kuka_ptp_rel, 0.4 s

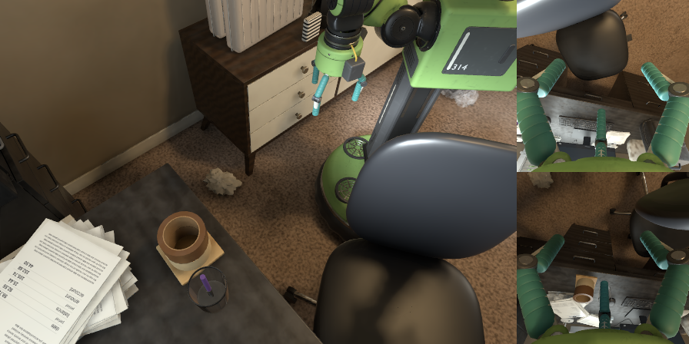R joints 22 124 -4 119 127 -91 21, 303 -386 961, 0 0 -100, 0 100 0, 102. L joints 128 -9 -125 33 143 -103 36, 536 -2 1026, 0 0 -100, 0 100 0, 102. Torso joints 543. Camera 854 -490 1469, -56 -6 -83, -8 100 -1

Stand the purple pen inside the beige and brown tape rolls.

R: PTP_REL {A1 -0.25, A2 0.33, A3 0.63, A4 -0.56, A5 0.50, A6 -0.44, A7 -0.23}
L: PTP_REL {A1 -0.25, A2 -0.90, A3 -0.15, A4 -2.46, A5 0.05, A6 -1.38, A7 -0.82}
SET_torso({t1 -35.0})
